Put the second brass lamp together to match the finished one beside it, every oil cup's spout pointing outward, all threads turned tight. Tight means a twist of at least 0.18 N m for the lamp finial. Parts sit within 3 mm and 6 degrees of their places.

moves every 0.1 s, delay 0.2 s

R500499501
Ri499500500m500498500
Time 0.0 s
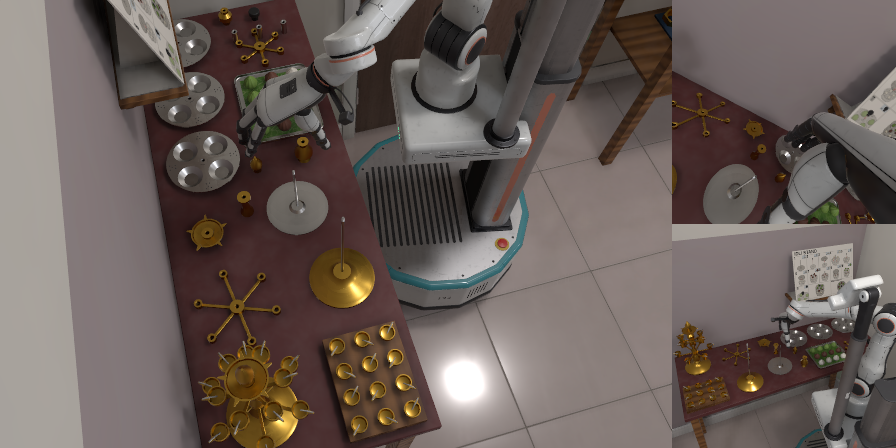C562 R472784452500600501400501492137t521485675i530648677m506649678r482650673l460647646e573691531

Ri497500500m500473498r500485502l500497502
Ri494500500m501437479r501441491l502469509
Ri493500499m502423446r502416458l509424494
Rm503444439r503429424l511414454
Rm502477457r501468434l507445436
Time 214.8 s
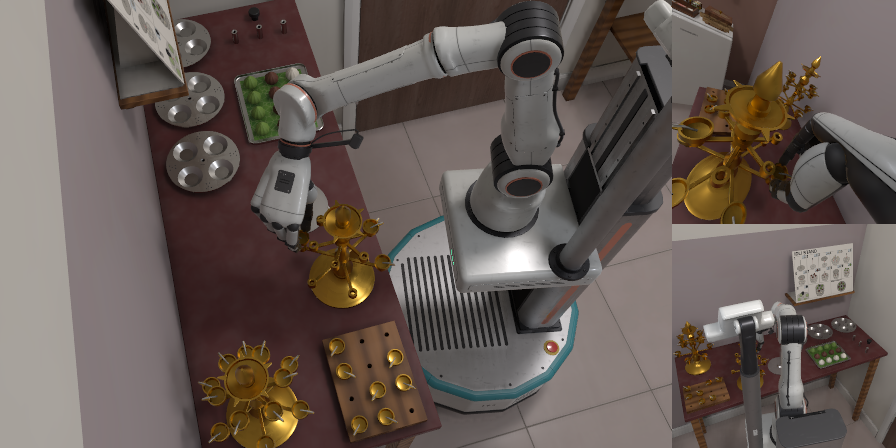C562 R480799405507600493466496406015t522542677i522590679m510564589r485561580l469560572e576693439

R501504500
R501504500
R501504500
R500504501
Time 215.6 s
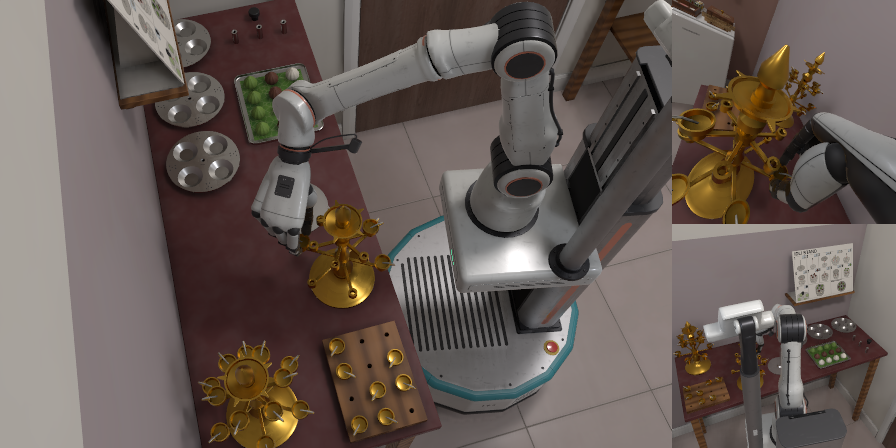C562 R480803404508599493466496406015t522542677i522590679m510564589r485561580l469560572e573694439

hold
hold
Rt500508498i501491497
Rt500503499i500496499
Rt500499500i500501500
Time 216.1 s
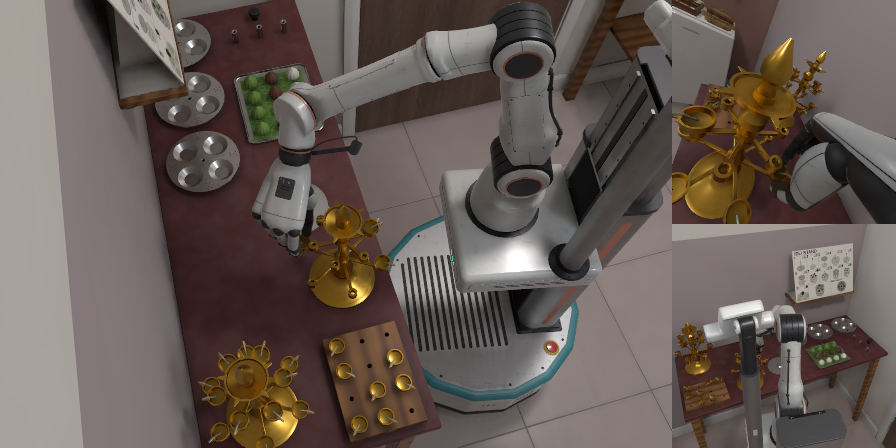C562 R480804404508599493466496406015t522542677i522590679m510564589r485561580l469560572e573694439

Rt500499500
Rt500499500i500502500
Rt500498500i500502500
Rt500495500i500506500m500500502r500499501l500499501
Ri500505500m500499507r500499502l501497504
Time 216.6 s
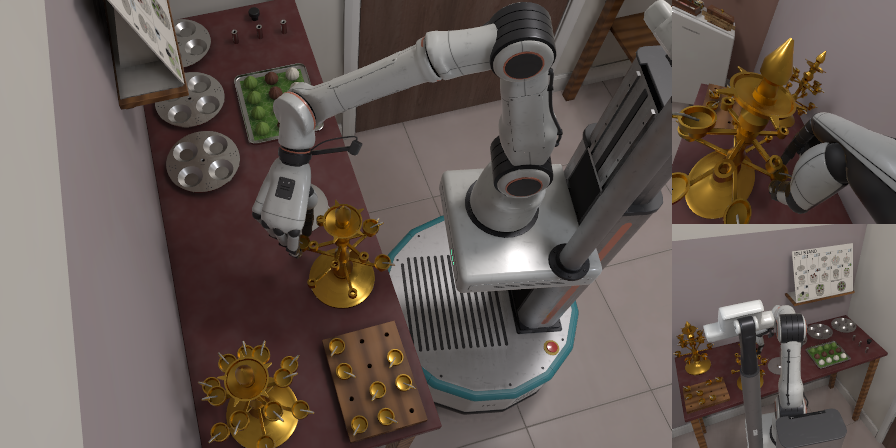C562 R480804404508599493466496406018t521539677i521592679m510564589r485561580l469560572e573694439

Rt500499500i500503499m500499506r500497509l502496506
Ri500500499m499498511r500498506l501498507
Rm499500506
Ri500499500m499501506r500500503l500500502
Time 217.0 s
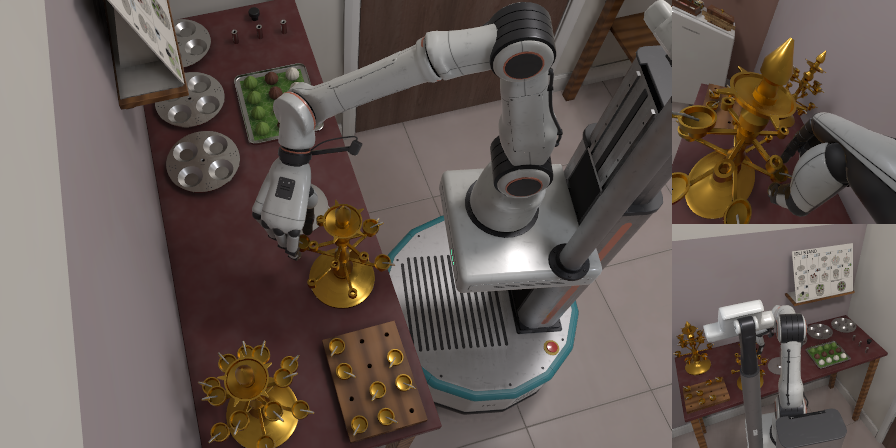C562 R480804404508599493466496406023t521536677i522597678m510562595r486558586l470556577e573694439

R501498501m500500503l501500502
R501496501m500500503r500500503l501500502
R500493500m500500503r500500503l501500502
R497489497500498500500m500500503r500500503l500500503
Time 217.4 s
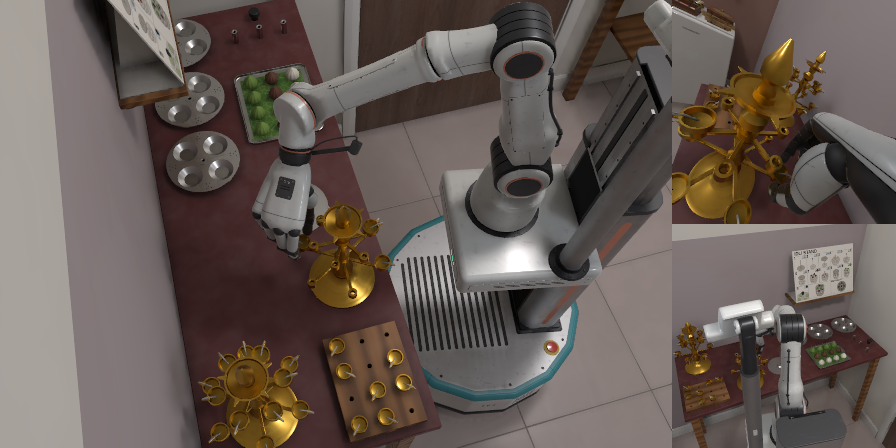C562 R480804404508599493466496406022t521537677i522597678m509562602r486558589l469556581e573694439

R493486492500495500500r500500503
R491488482500491499500
R491492473500487499500
R493496464500482498500
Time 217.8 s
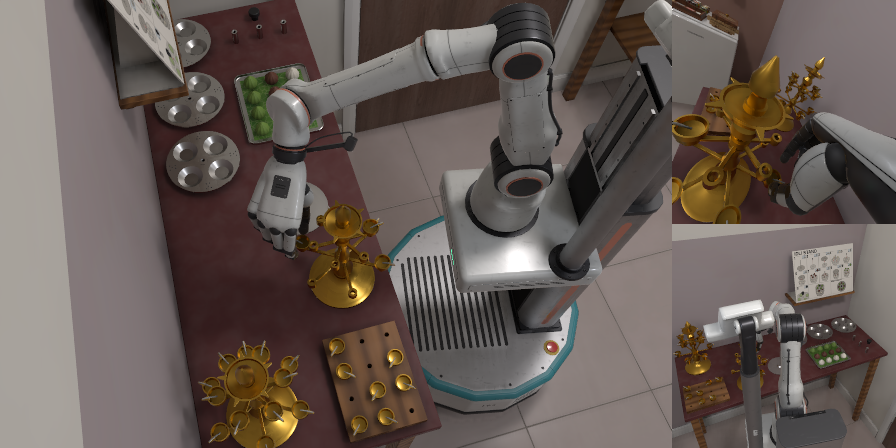C562 R478799402508599494471496404022t521537677i522597678m509561605r486558593l469556585e572694439

R497499458499479498500
R505502456498478498500
R514502457498477499500
R522503459498477499500
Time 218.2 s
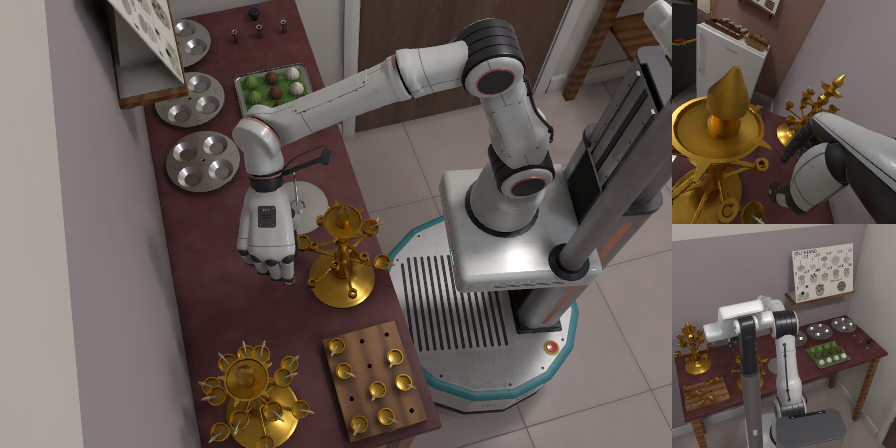C562 R476798385512599497499497400022t521537677i522597678m509561605r486558594l469556585e561698435

R526504460498478499500
R529506461498478499500
R531508463498479498500
R533511463498480498500
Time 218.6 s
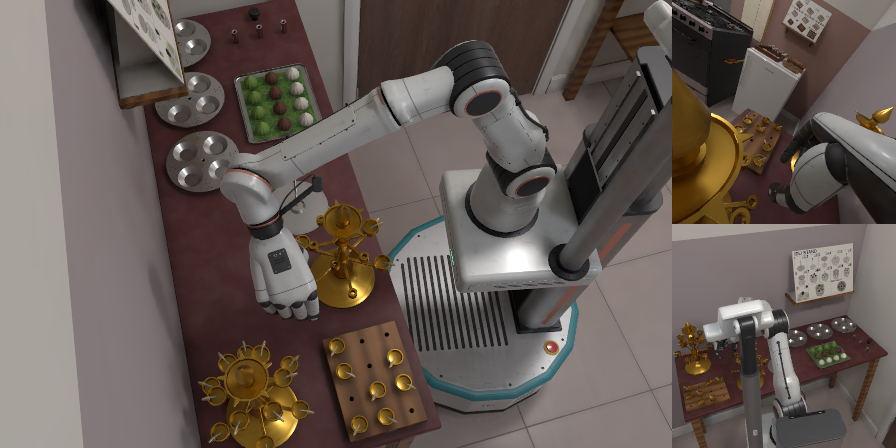C562 R486800367514599500534495406022t521537677i522597678m509561605r486558594l469556585e554702427

R534514464499481498500
R535517465499482499500
R536521466499483500500
R535523468499485502500
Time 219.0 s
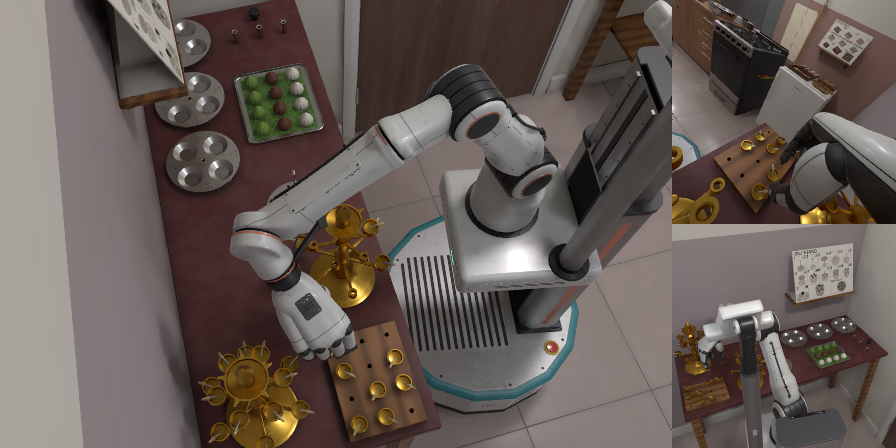C562 R500805351515599504561494421022t521537677i522597678m509561605r486558594l469556585e551705417

R532524471499487503500
R528522476498489503500
R523521480498492503500
R515518487498495502500
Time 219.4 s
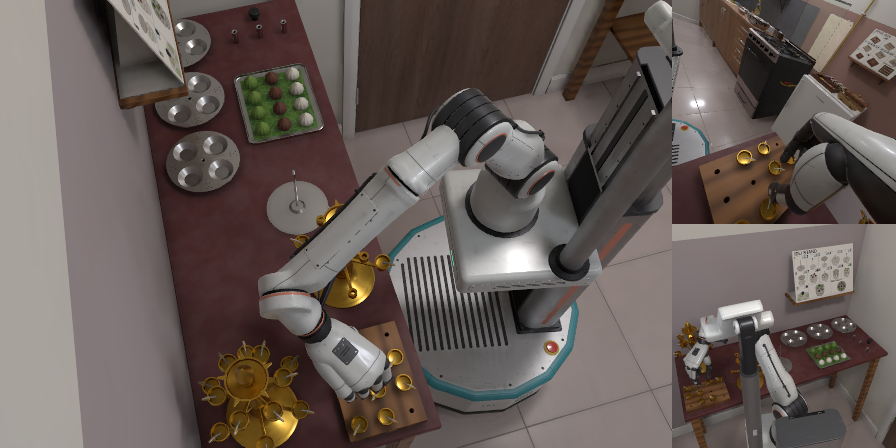C562 R515816338511599506577496437022t521537677i522597678m509561605r486558594l469556585e552708408

R509515494499497501500
R504509498
hold
hold
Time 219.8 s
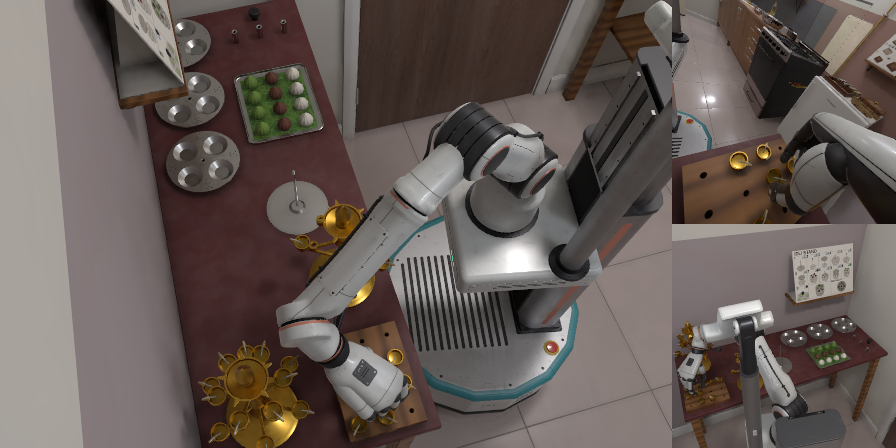C562 R520824332508599506582497443022t521537677i522597678m509561605r486558594l469556585e553710402

R500498501499500500500
hold
R501499502
R501502503
R501505503499500500500
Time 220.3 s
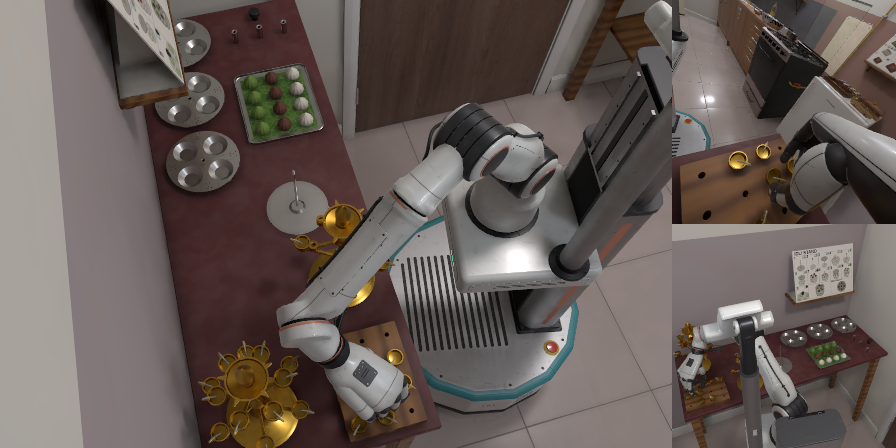C562 R520824332508600506582497443022t521537677i522597678m509561605r486558594l469556585e553710402

R501508503
R501508502
R501507501
R501506501
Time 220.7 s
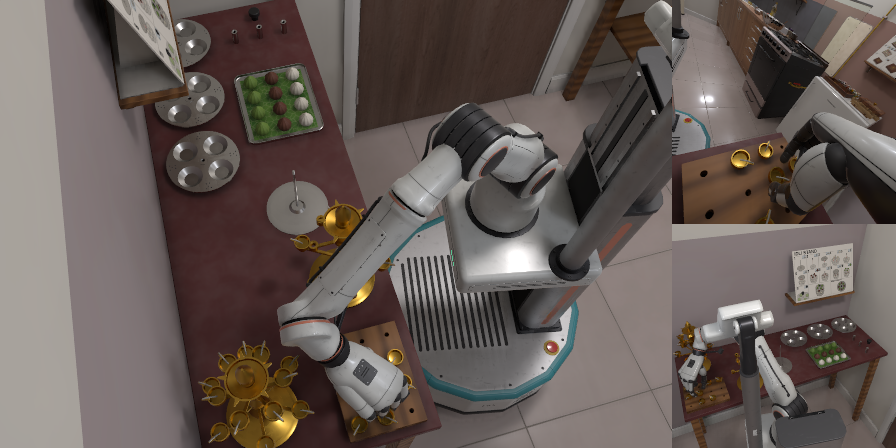C562 R520827333508600505582496443022t521537677i522597678m509561605r486558594l469556585e552711402

R501505501
R501503501
hold
Rt500502500i500498500
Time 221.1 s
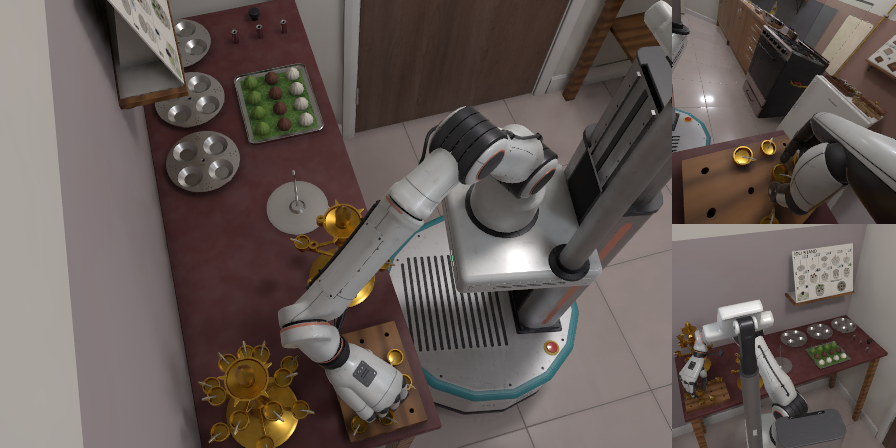C562 R521830333508600505582496443022t521537677i522597678m509561605r486558594l469556585e551712401

Rt500505500i500495500
hold
Rt500505500i500495500
Rt500505500i500495500
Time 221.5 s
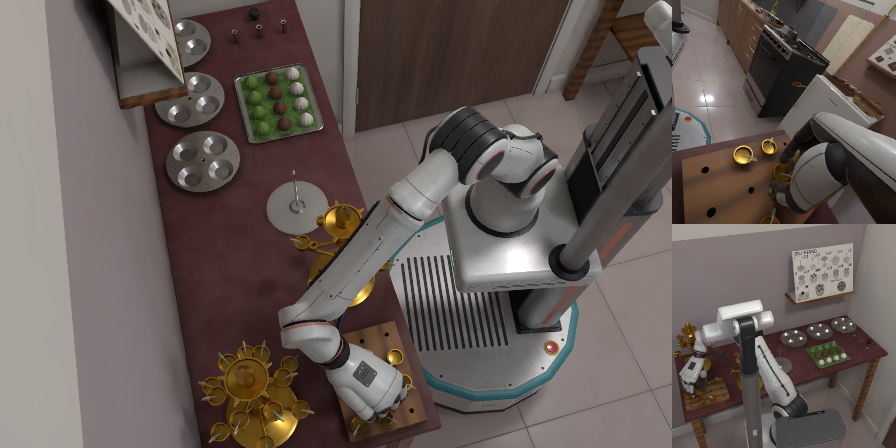C562 R520830333508600505582496443017t522540677i522593678m509561605r486558594l469556585e551712401

Rt500501500i500499500
Rt500504499i500496499m500500499r500500499l501500499
Rt500508498i500493498m500500496r500500496l501500496
Rt501510497i501490497m500499495
Rm500500495r500500496l501501496
Rt500511497i501490497m500500495r500500496l501501496
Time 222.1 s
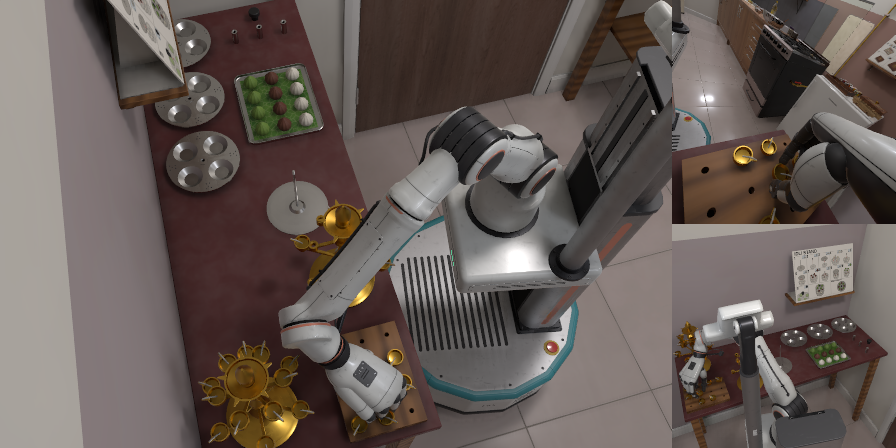C562 R521830333508600505582496443014t522541677i522591678m509562604r486558592l470556583e551712401

Ri501490498m500500495r500501496
Rm500500496r500501496l500501497
Rm500500496r500501496l500501497
Rm500500496r500501496l500501497
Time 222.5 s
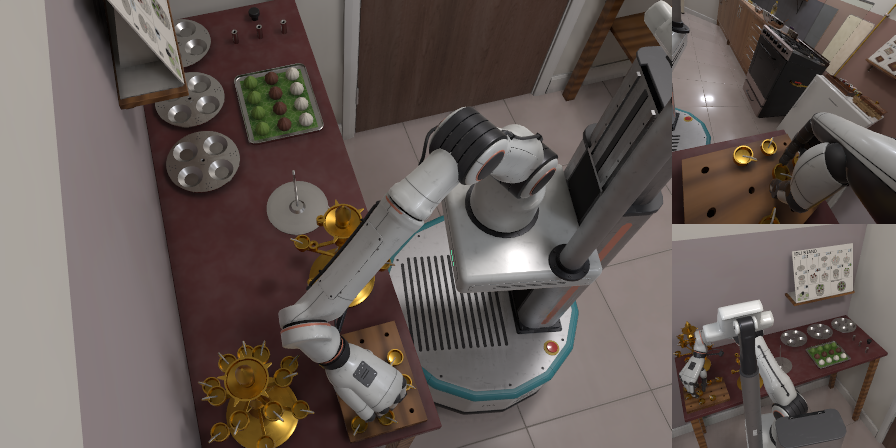C562 R521830333508600505582496443013t521542676i521590678m509561597r486558586l470557578e551712401

R500499501m500500496r500501496l500501497
hold
Rm500501497r499502498l500501498
hold
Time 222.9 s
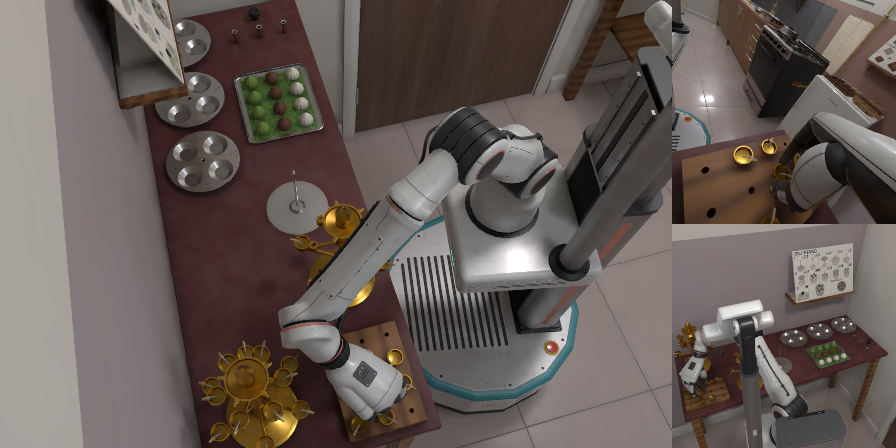C562 R521830333508600505582496443013t521542676i521590678m509562592r486559582l469558574e551712401

Rt501511498m500502498r499502498
hold
R500498501
R500495501
